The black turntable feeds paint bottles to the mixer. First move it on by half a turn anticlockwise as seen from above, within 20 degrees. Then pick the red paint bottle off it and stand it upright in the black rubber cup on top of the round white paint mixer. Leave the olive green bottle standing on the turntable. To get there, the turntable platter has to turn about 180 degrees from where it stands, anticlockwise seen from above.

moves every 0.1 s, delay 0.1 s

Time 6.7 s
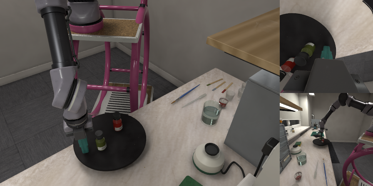C539 R454657362501600501404501471000e436522425

hold
R499500500
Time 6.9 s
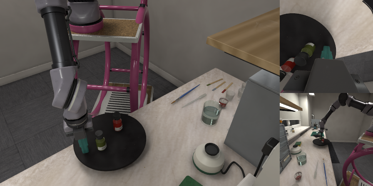C539 R454657362501600500404501471000e436522425

R499494500
R499484500
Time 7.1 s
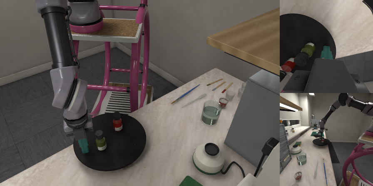C539 R453657362500600500404500471000e436521425

R500468500
R501456501499500500500
